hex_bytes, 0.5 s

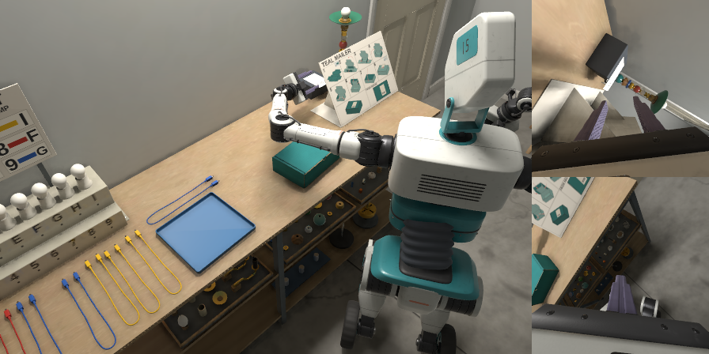R 690 972 1166, -36 87 34, 86 46 -25, 0. L 157 966 1630, 58 20 79, -41 -77 49, 60. Base. Camera 1858, -4 69 72, 100 6 0

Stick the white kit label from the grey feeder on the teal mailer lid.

800800800800800800FFF8E56CFA95800800800877800800800
